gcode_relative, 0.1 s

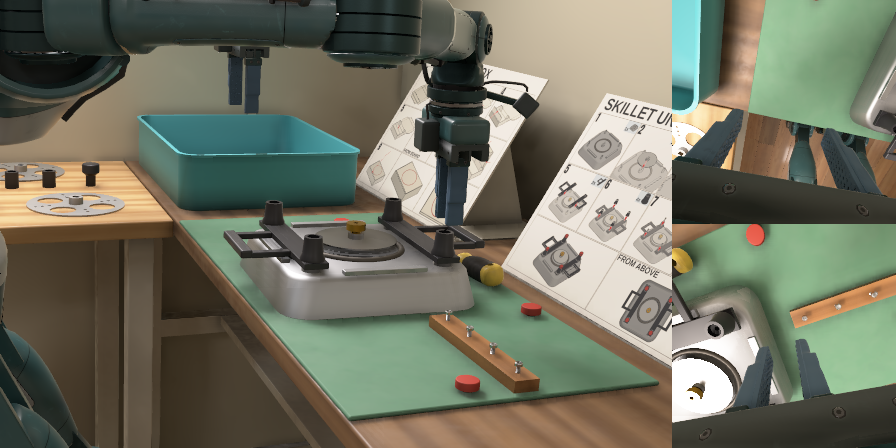R 526 -173 948, 3 1 -100, -12 -99 -1, 25. L 401 296 1011, 1 -1 -100, 0 -100 1, 80. Base. Camera -54 -1245 1241, 36 90 -25, 93 -36 6

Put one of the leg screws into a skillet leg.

T1 G91 G1 X-1.5 Y-7.2 Z-17.5 A-0.1 B0.2 C-0.2 S25.0
